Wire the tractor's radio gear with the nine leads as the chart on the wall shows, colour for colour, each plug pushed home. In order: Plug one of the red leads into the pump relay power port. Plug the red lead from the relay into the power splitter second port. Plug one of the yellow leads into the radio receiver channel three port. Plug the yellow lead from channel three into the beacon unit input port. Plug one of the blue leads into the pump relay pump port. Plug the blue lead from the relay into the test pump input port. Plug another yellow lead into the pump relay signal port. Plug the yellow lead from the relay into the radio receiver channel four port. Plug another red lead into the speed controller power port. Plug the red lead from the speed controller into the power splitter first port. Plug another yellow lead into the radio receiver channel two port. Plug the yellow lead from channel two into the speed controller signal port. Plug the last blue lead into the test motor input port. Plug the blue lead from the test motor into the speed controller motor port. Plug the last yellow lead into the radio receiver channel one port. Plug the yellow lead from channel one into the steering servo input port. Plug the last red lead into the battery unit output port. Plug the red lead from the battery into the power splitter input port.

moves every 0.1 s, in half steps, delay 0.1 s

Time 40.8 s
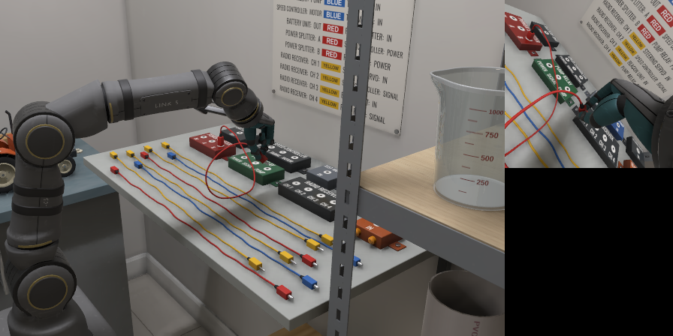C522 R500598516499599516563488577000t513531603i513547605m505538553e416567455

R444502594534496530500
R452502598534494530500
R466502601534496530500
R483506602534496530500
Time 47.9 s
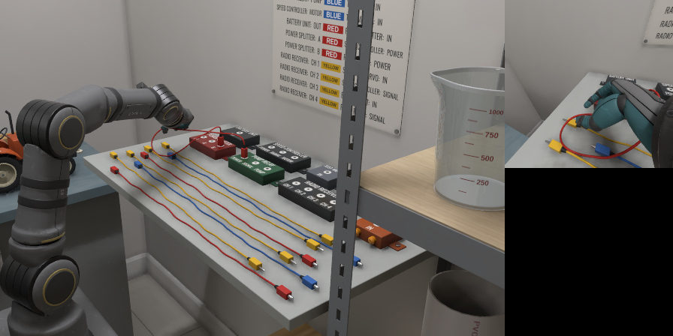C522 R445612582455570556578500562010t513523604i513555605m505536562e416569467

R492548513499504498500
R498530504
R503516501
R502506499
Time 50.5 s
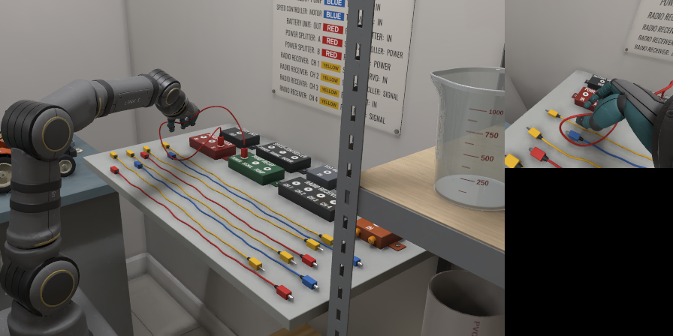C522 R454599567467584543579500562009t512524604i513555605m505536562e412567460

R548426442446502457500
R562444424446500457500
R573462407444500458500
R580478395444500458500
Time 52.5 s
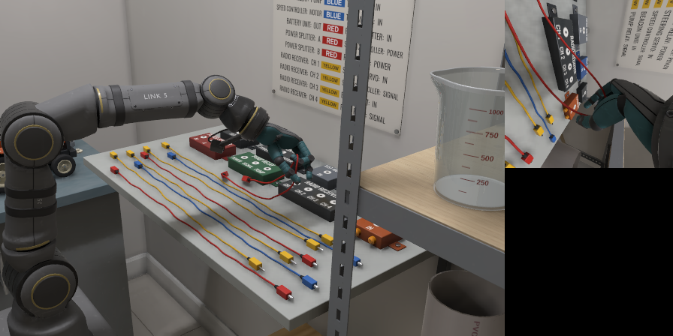C522 R525601475545570445578500563009t512524604i513555605m505536563e413566452

R550598434
R534584457
R520568475
R510546489500500500500
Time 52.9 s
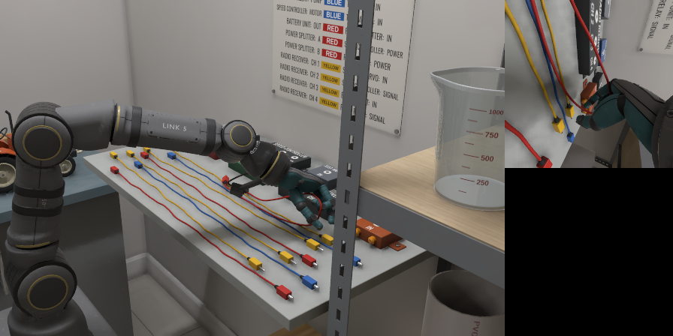C522 R532616466545571445578500563009t512524604i513555605m505536563e417567454

R502532496
R502516499
hold
hold
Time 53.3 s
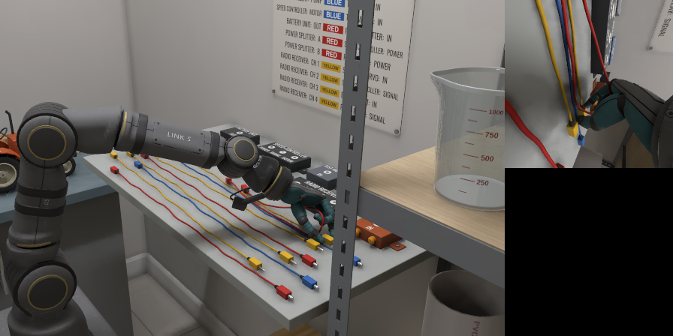C522 R532620466545571445578500563009t512524604i513555605m505536563e418567454

Rt501499500
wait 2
R502490499
R502478499504500502500
R501460502511502510500
R499446506521502517500
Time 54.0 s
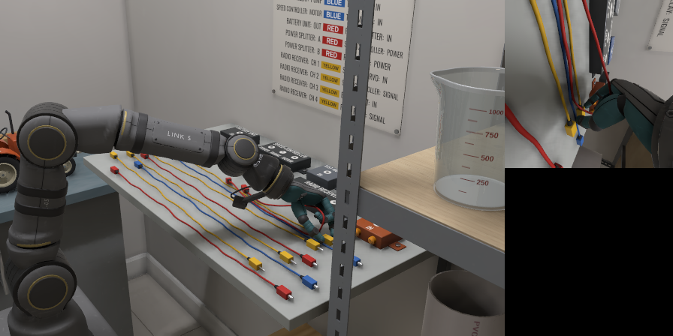C522 R532618466544572446578500563010t513523604i513555605m505536563e418567454

R497444509534502526500
R496450512542502532500
R495464515547502536500
R497478517550500537500
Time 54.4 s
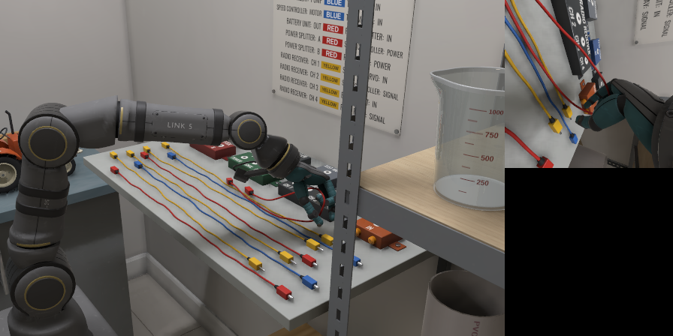C522 R531609467530587460579500561010t513523604i513555605m505536563e421568454

R495488515549500535500
R496494512545502533500
R497496509534502526500
R498498508521500517500
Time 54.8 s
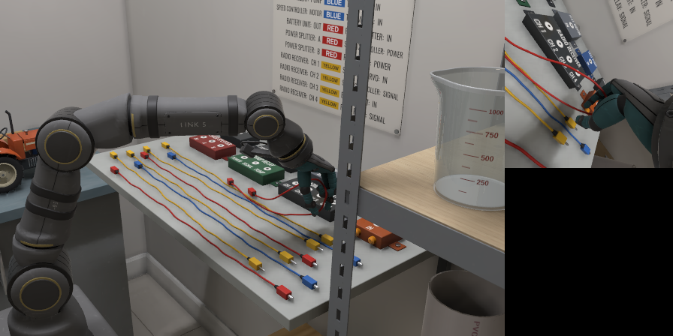C522 R529607471511598486580500561010t513523604i513555605m505536563e428570455

R499500506510500508500
hold
R500500500
hold
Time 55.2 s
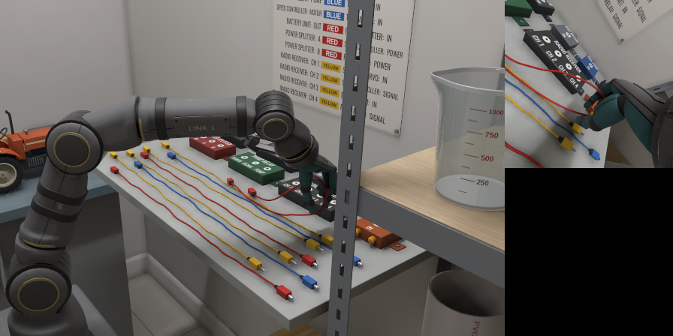C522 R529607472506600493580500561010t513523604i513555605m505536563e430570454

hold
hold
Rm499496501
Rm499500505
Rm499503508
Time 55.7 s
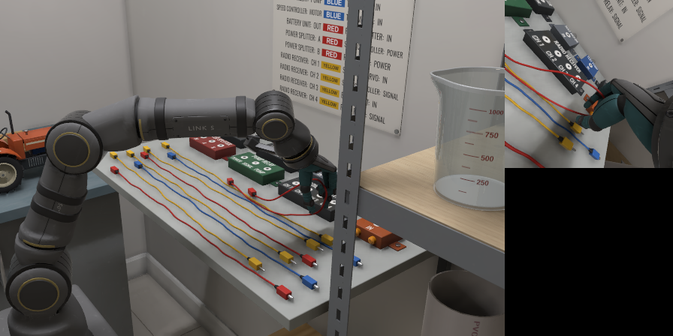C522 R529607472506600493580500561009t513523604i513555605m505534564e430570454

Rm500503508
Rm500504508
Rm500505508
Rm499505508
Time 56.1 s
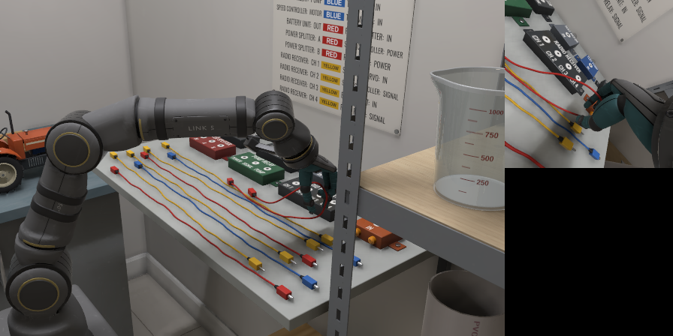C522 R529607472506600493580500561011t513523604i513555605m505539575e430570454

Rm499506507
Rm500507507
Rm500507507
Rm500505506
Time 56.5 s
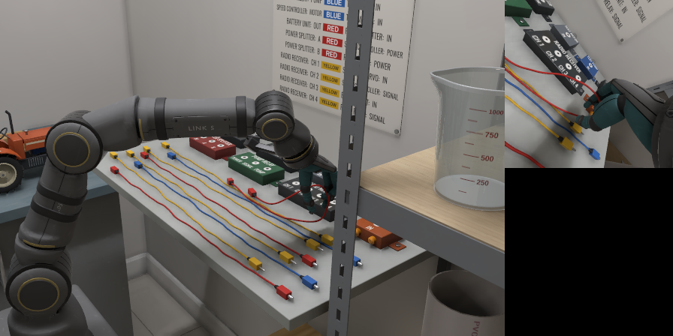C522 R529607472506600493580500560015t513523604i513555605m504547584e430570454

Rm500503505
Rm500503504
Rm500502504
Rm500502504
Rm500502504
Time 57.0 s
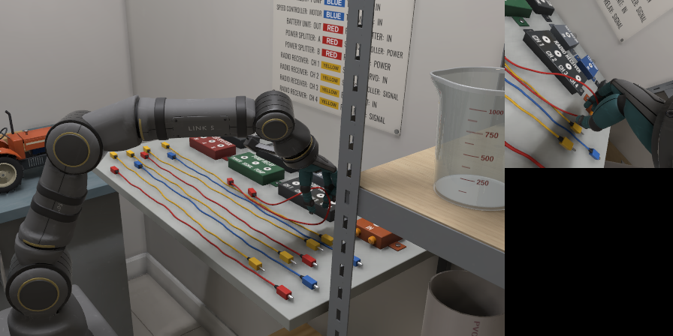C522 R529607472506600493580500561017t513523604i513555605m504550590e430570454

Rm500502504
Rm500502504
Rm500502504
Rm500502504
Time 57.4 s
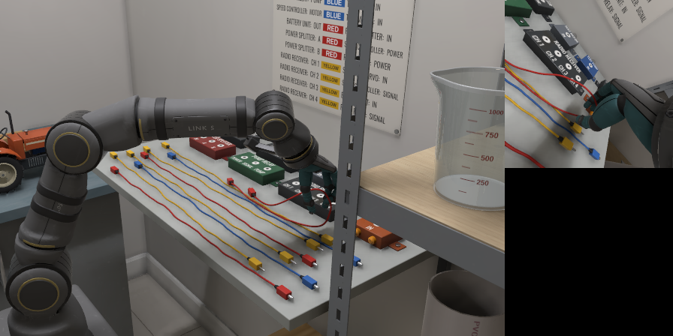C522 R529607472506600493580500560018t513523604i513555605m504553595e430570454

Rm500503504
Rm500503503
Rm500503503
Rm500503503
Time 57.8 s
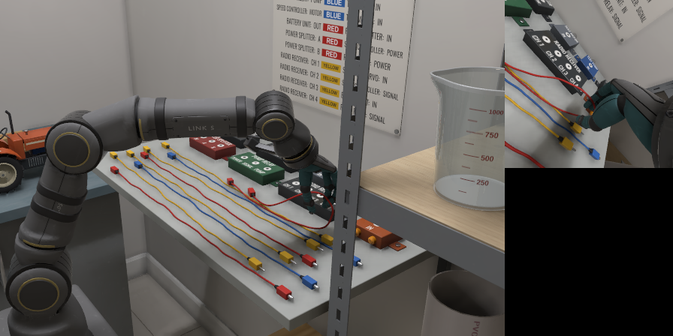C522 R529607472506600493580500560020t513523604i513555605m504556599e430570454

Rm500503503
Rm500503503
Rm500503503
R501494502501500502500m500503502
R502482506505500504500
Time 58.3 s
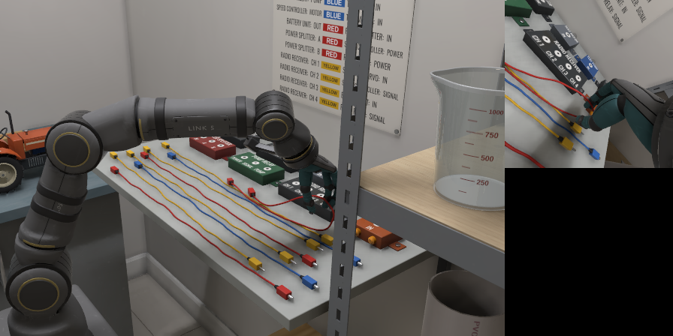C522 R529607472506600493580500561022t513523604i513555605m503561604e430570454

R502466513509500506500
R501448521514500510500
R501440523515500512500
R500446522514500510500
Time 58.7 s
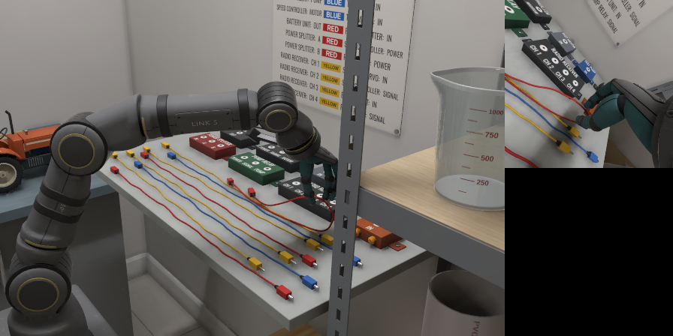C522 R529601474501600498580500560023t513523604i513555605m503562605e434572455

R500460514510500508500
R500478507
hold
R501498502
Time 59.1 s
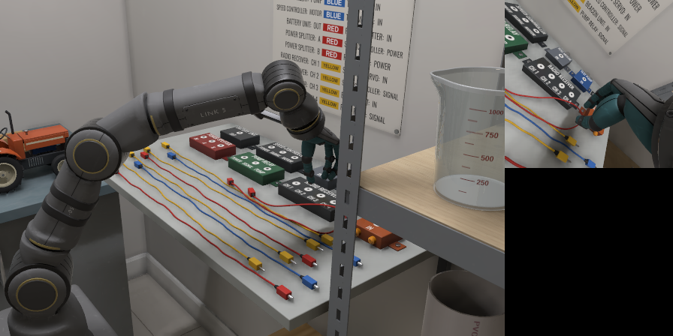C522 R529594477497600504580500560023t513523604i513555605m503562605e437574455

hold
hold
Rm501478480
R501500502m502474459
R490500511504504502500
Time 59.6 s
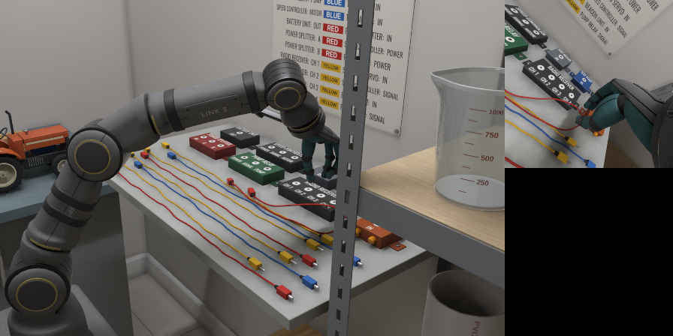C522 R529594477497600504580500560013t513523604i513555605m504542586e437574455

R479500526510508505500m501494479
R460500548517514508500m500501494
R442500569524518511500m500500497
R421500592527522511500
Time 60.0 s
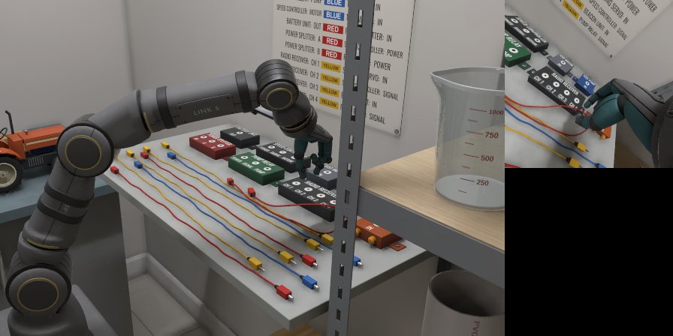C522 R523595484494599513584499555010t513523604i513555605m505537564e430571455

R405504607528522513500
R397514617528522513500
R394528619528522513500
R397548617528522513500
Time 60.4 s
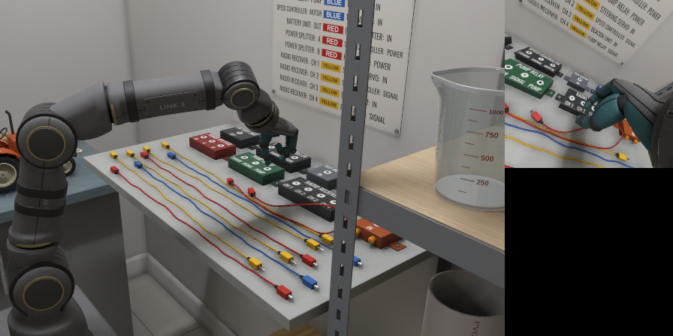C522 R506597504489595530591497542010t513523604i513555605m505536563e415566453

R403566611528522513500
R419580591528522513500
R436586570526522514500
R458578546522518512500
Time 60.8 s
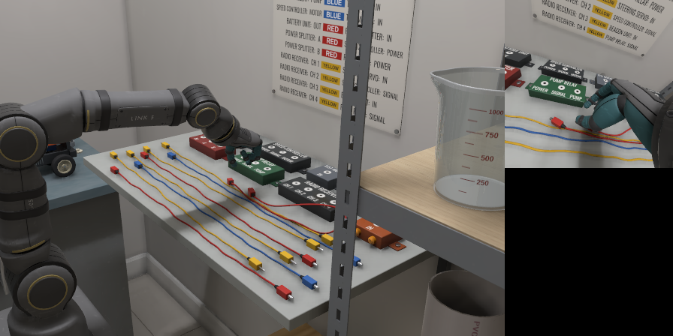C522 R490609522487588547596498529010t513523604i513555605m505536563e405566449

R477566527517514508500
R489546512510508505500
R497530502
hold
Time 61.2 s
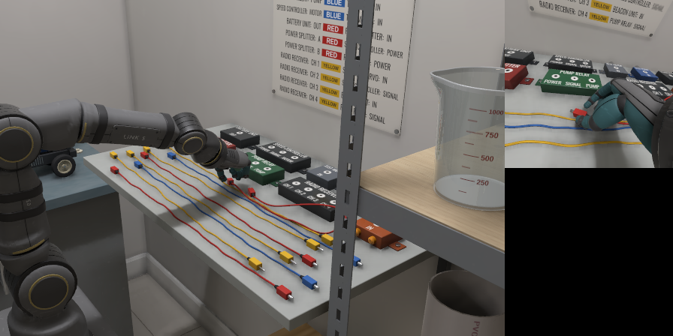C522 R487618525487583554597500523010t513523604i513555605m505536563e404566448

R502506499
hold
hold
hold
R501500502497502499500t500505500i500496500
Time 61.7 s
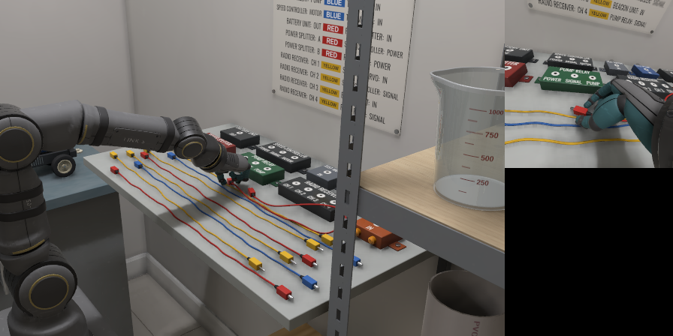C522 R487619525487583554597500523010t513523604i513555605m505536563e405566448

R501498502494504499500
R501498502i500496500
Rt500504500i501496500
Rt500504500i501496500
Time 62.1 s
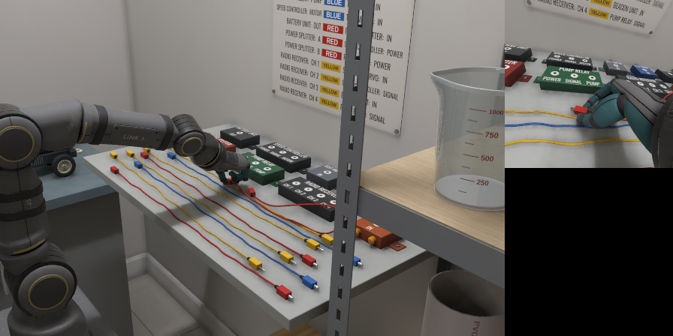C522 R487619526489584552598500521003t513528604i513551605m505536563e404566449

Rt500501500i500499500
R500492500499500498500t500505498i500495498m500500499
R499480503496498498500t501510496i502489496m500500497
R492456513484496494500t501514494i502486494
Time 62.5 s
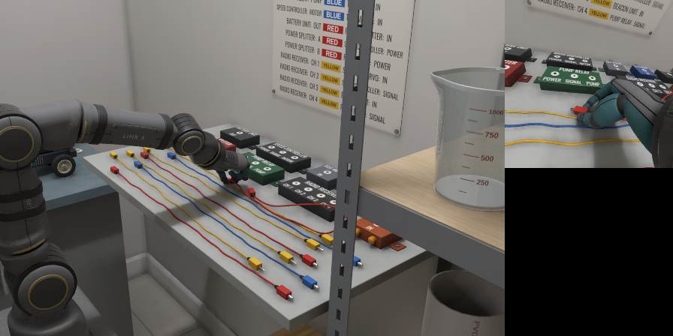C522 R487618526489585552598500521001t513529604i513549605m505536562e404566449

R483438525471492488500t501514495m500500497
R476426540456488481500m500500497
R473424551449484476500
R477432560442482473500m500500497
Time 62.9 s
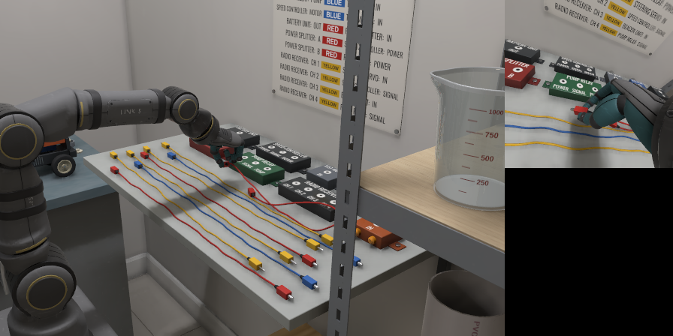C522 R483607531495595531596496529001t513529604i513549605m506537558e405566451

R484444563441482472500
R497460564441484472500
R510474563441484472500m500500498
R523488561441484472500
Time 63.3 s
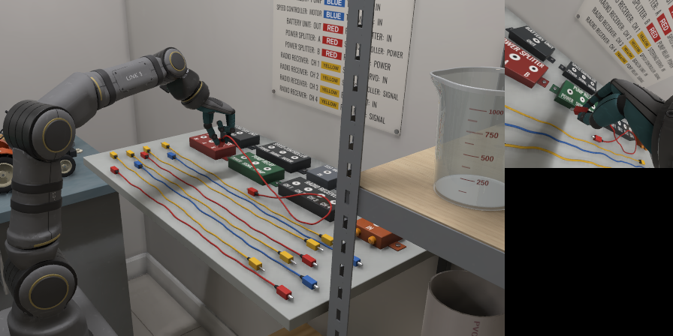C522 R482599541510599496591493541001t513529604i513549605m506537556e417568462

R533500557441482472500
R537514553441482472500m500501498
R541526548439482473500
R539540541442482473500
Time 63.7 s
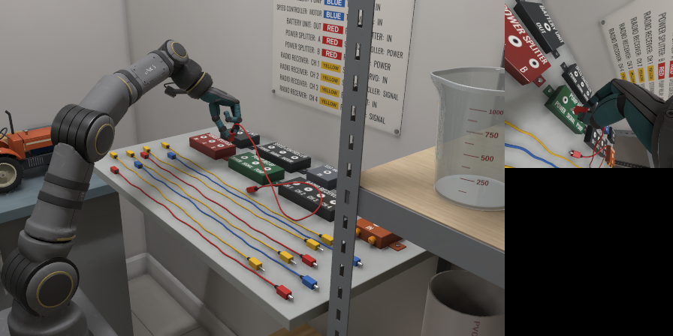C522 R488600549528589464585495552001t513529604i513549605m506537554e427576479

R534548533446484476500
R521544522459486481500
R513532513474490486500
R507518503487496492500
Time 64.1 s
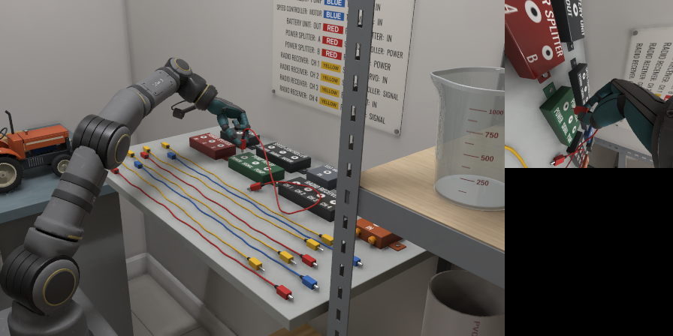C522 R493607553541573445580500560001t513529604i513549605m506538553e429583488

R503508501495498496500
hold
hold
hold
hold
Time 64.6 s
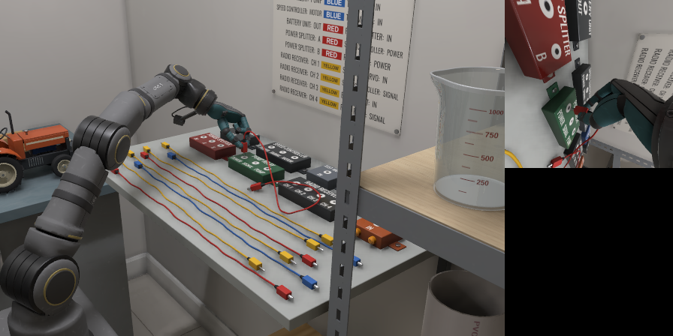C522 R493608554543571444580500561001t513529604i513549605m506538553e429583489

hold
R502498496
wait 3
R501500497508500502500
R501502494516500502500
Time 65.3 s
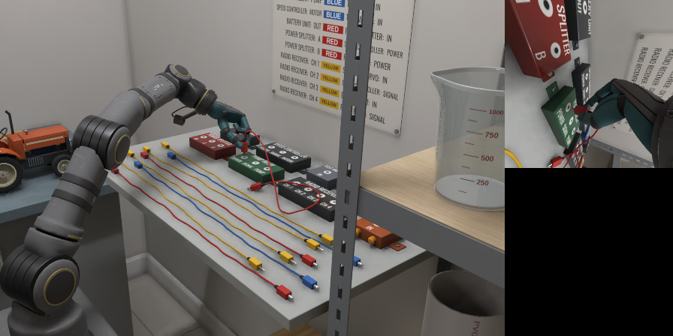C522 R493608553543571444580500561001t513529604i513549605m506538553e429583488

R501502494514500500500
R502504496
R502508499503500501500
R502510499
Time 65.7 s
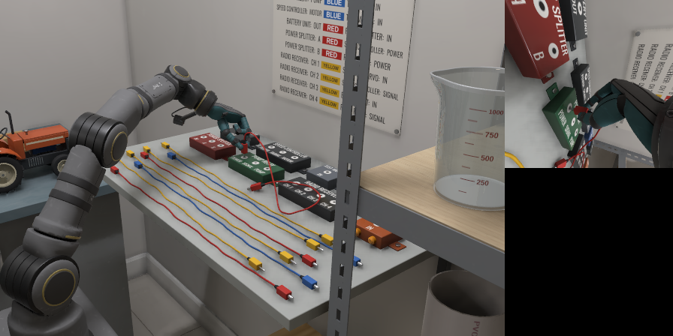C522 R493608553543575449580496560001t513529604i513549605m506538553e428581485

R502508499t502514495m500500499
hold
R502504499
hold
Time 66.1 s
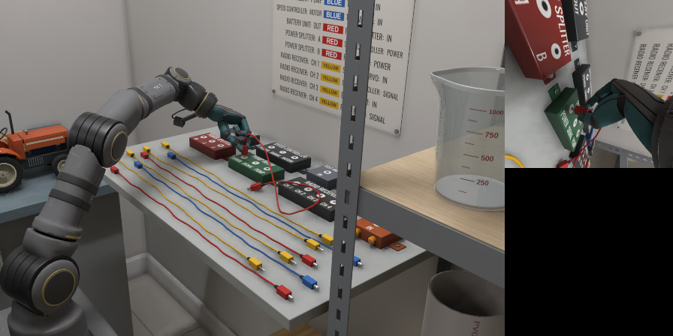C522 R493609553543575449580496560001t513530604i513549605m506538553e428581485

hold
R499506498t504520492i504481492m500500501
R499510498t504524489i504477489
R499514498
R501518497i505476488
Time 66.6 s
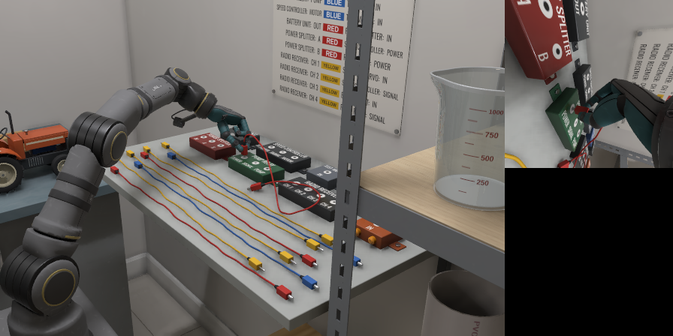C522 R493610553543575449580495560000t513531603i513549605m506538553e428580485

R499522496m500500499
R499524496
R499526496
R501522497
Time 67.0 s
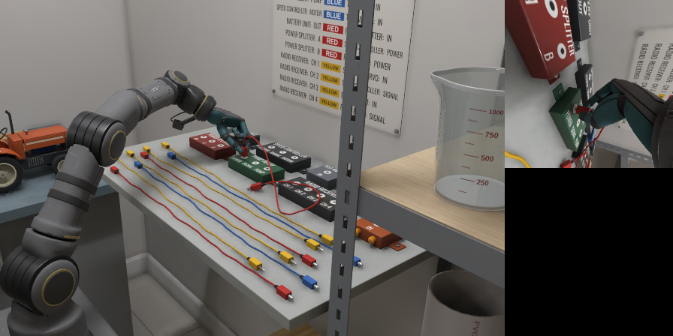C522 R493612553543575450579495561000t512532603i513550605m506538552e428580485

Rt506521491
Rt504521490
hold
hold
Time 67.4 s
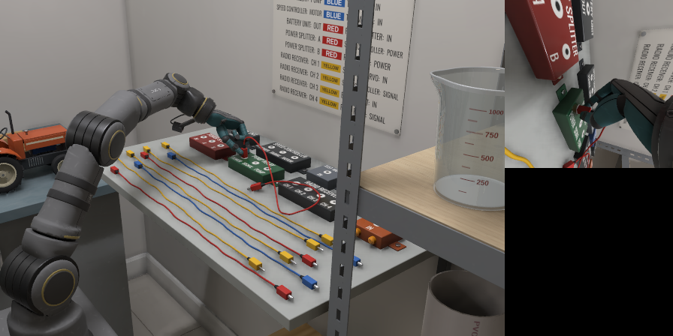C522 R493612553543575450579494561000t510533602i513551605m506538552e428580484

R502508496498500501500t503511496i502486495
R503500498500500500500t501500500i500499500
R503498498t501499500i500501500
Rt501498500
Rt501498500i500501499
Rt501497500i500502499
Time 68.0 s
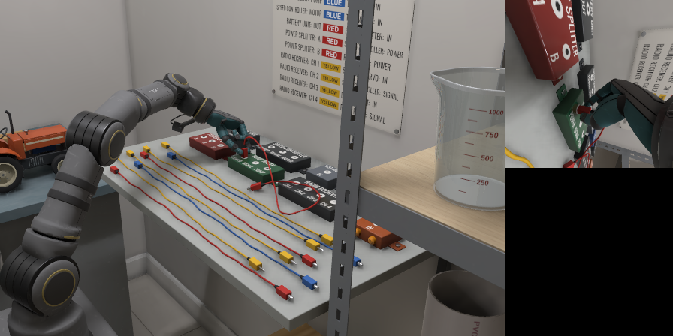C522 R493612553544575450579494561002t510531603i513553605m506538552e427580484

R498488501i500502500
R495474503501498502500t500498500
R487452502504492507500t501497501m500499504
R478438493508484516500t501496501m500498506
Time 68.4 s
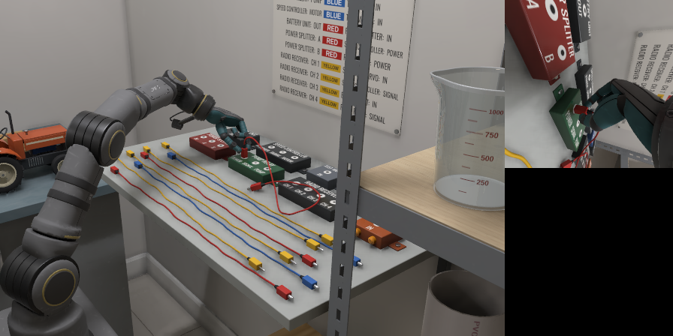C522 R492609553543576451579495562006t511528603i513556605m506537553e427579484

R474434471514474529500t502496502m500499507
R474442450517464541500m500500506
R480458429522458548500
R489474421524454551500
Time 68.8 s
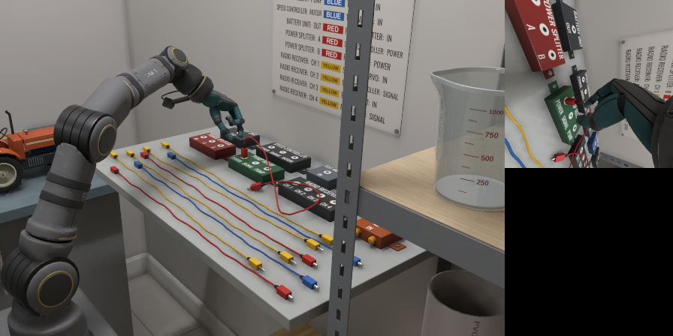C522 R487599547534588466566504575009t512524605i513556605m506536561e425572471

R504486418525454553500m499500502
R520494420525452553500
R535502425525452553500
R548512428527452552500
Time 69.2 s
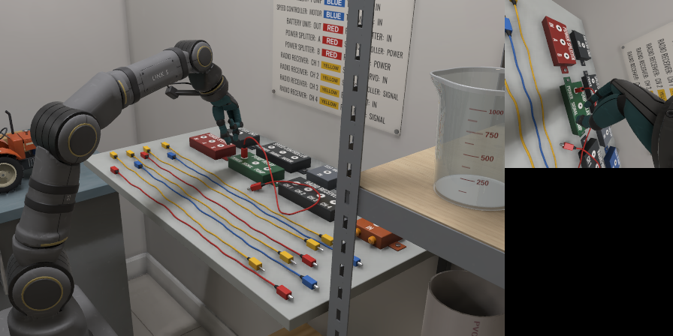C522 R488598534512598485540509591009t513524605i513556605m505536562e424569460

R556528432528452554500
R563546435528452554500
R564566444525452553500
R559578452524454551500
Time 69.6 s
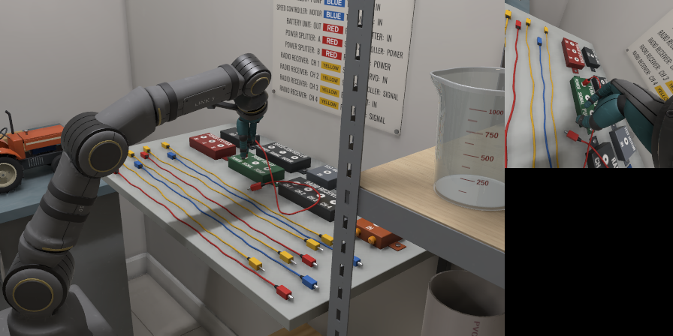C522 R497605523483599500510502599009t513524605i513556605m505536562e440576458

R545576466520460545500
R528566477516470535500
R512548490510482522500
R505532497
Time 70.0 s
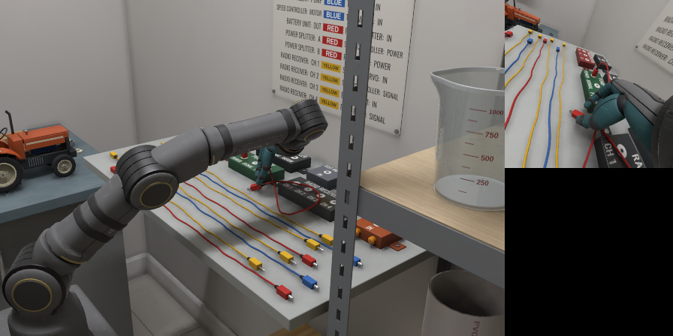C522 R502616519461592504491492599009t513524605i513556605m505536562e456590458

hold
R500506500
hold
hold
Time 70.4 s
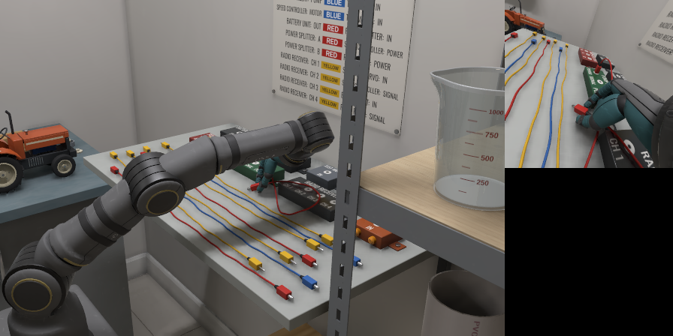C522 R502618519460591504490491599009t513524605i513556605m505536562e457591458

hold
R500500500499498503500t500506500i500495500
R500500500501498504500
Rt500506500i500494500
Rt500505500i501494500
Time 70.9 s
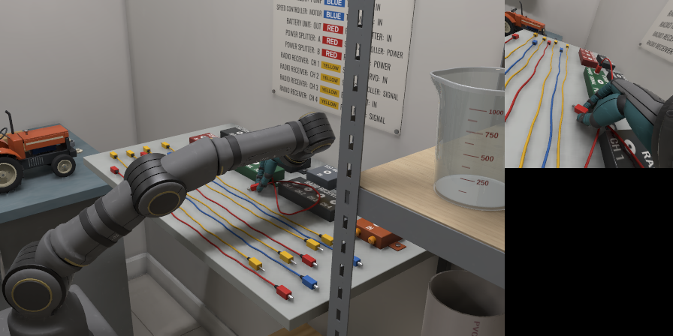C522 R502618519458591504489491599003t513528605i513552606m505536562e458592459

Rt500504499i500496499
R500498500t501510497i502489497m500500498
R500490500t502517494i503483494m500500497
R498478501499500498500t502518493i503482493
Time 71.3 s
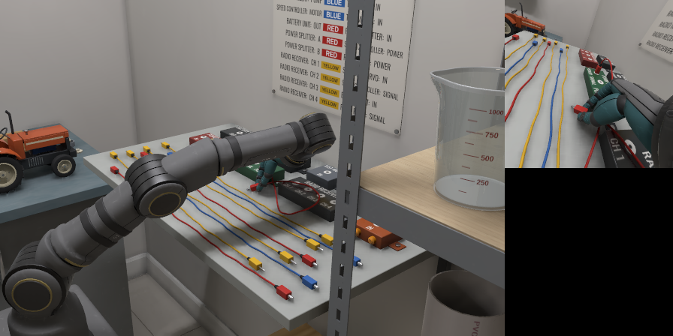C522 R502618519458591504489491599000t512530605i514550606m505536561e458592459

R489456509496504491500m500500497
R479436519494508483500t502517494
R462416534490512473500m500500497
R449406546488514467500
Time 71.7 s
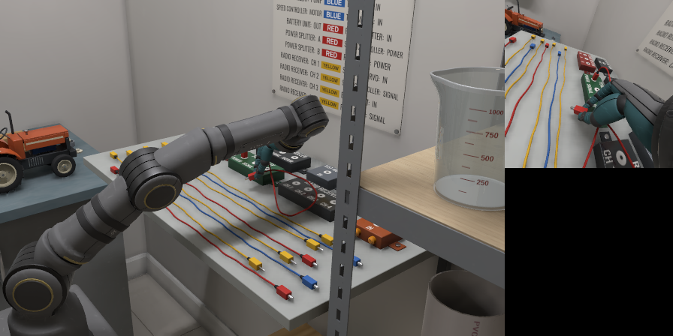C522 R500609522466594502492495600000t512530605i513549606m505536558e453587460

R439408557488516463500
R435418561488516460500m500500497
R433434565488516460500
R434448567488516460500
